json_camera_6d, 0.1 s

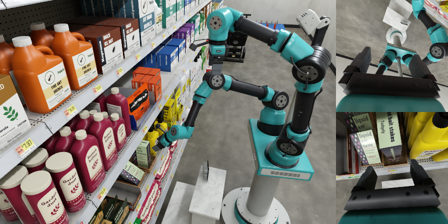R -68 211 1496, -68 47 56, 30 -53 80, 82. L 200 -191 981, 1 84 55, 4 -55 84, 94. Camera 1212, -1 -84 -54
{"right": {"position": [-0.068, 0.211, 1.496], "rotation": [-0.668, -0.711, -0.221, 0.297, -0.526, 0.797], "gripper": 0.082}, "left": {"position": [0.200, -0.191, 0.981], "rotation": [-0.999, -0.008, 0.038, 0.036, -0.547, 0.836], "gripper": 0.094}}

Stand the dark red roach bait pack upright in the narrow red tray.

{"right": {"position": [-0.041, 0.213, 1.486], "rotation": [-0.669, -0.710, -0.220, 0.298, -0.527, 0.796], "gripper": 0.082}, "left": {"position": [0.200, -0.191, 0.981], "rotation": [-0.999, -0.008, 0.038, 0.036, -0.547, 0.836], "gripper": 0.094}}
